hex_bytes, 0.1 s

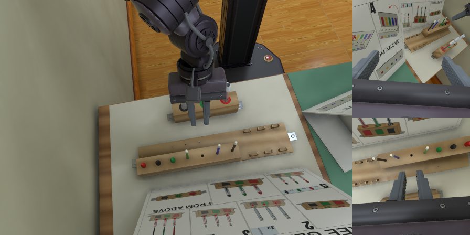R -1 514 223, 3 93 -36, -100 1 -4, 18. L 434 427 381, -61 51 -61, -79 -33 52, 110. Base. Camera 1426, -10 91 41, 99 11 0

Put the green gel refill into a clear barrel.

89D88888B7E180A856D66800800800800800800000800800800
